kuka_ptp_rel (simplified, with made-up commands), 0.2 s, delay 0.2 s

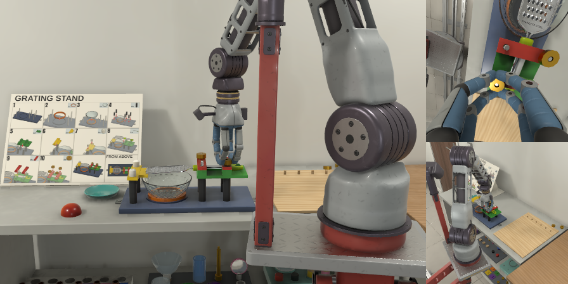R joints -46 17 127 0 36 19, 560 301 971, 0 0 -100, 89 45 0, 0, tips 19 -7 146, 18 5 146, -18 6 147, -18 -5 146. Torso joints 428. Base. Camera -589 170 1281, 96 14 -22, 15 -99 0

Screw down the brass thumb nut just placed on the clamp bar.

PTP_REL {A1 0.00, A2 0.00, A3 0.01, A4 -0.01, A5 0.03, A6 23.80}
